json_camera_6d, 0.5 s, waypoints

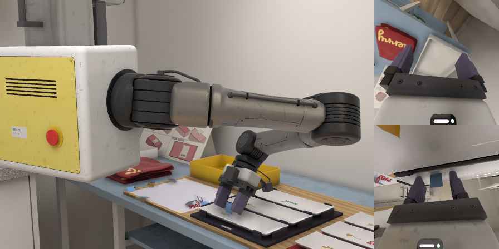R 110 214 1263, -41 89 -20, 64 12 -76, 54. L -441 -38 1665, 1 99 17, -85 -8 53, 94. Base. Camera 475, -1 -99 -17
{"right": {"position": [0.110, 0.214, 1.263], "rotation": [0.652, 0.439, 0.618, 0.638, 0.123, -0.760], "gripper": 0.054}, "left": {"position": [-0.441, -0.038, 1.665], "rotation": [-0.531, 0.151, -0.834, -0.847, -0.079, 0.525], "gripper": 0.094}, "base": [0.000, 0.000, 0.000]}

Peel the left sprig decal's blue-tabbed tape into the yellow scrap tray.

{"right": {"position": [0.112, 0.185, 1.266], "rotation": [0.906, 0.348, 0.241, 0.269, -0.033, -0.963], "gripper": 0.015}, "left": {"position": [-0.441, -0.038, 1.665], "rotation": [-0.531, 0.148, -0.834, -0.847, -0.079, 0.525], "gripper": 0.094}, "base": [-0.001, 0.000, 0.000]}
